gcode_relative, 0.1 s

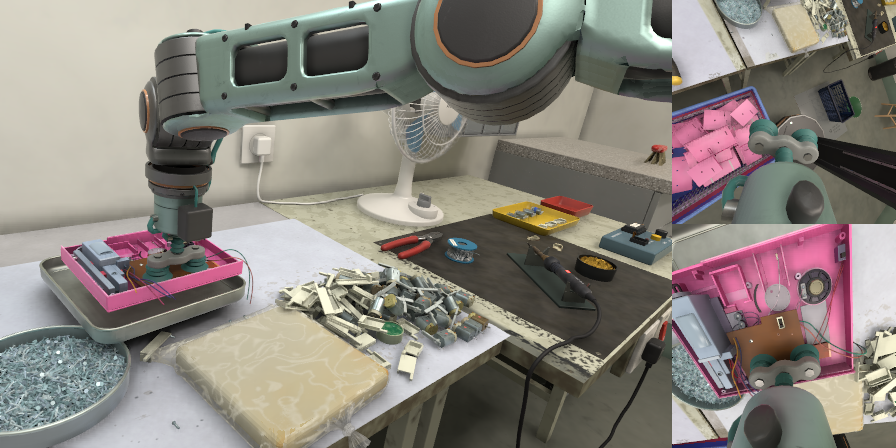R 665 -549 68, 2 -1 -100, -64 -77 0, 0. L 544 -23 289, -17 -54 -83, -96 -10 26, 40. Camera 479 -59 338, 1 -94 -34, -99 -6 13

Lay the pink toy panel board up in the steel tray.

T1 G91 G1 X0.7 Y0.5 Z-3.3 A-0.2 B0.2 C0.0 S0.0
